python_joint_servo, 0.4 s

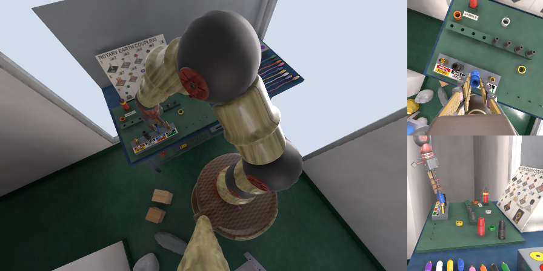R joints -23 -1 32 111 1 24 -1, 491 199 1016, 21 9 -97, 40 -92 -1, 23. Torso joints 268. Camera 29 165 1736, 36 -20 -91, -48 -88 0
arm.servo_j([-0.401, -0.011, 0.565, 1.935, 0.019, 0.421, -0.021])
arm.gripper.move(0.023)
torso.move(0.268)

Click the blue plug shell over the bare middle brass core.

arm.servo_j([-0.400, 0.010, 0.564, 1.916, 0.022, 0.431, -0.025])
arm.gripper.move(0.014)
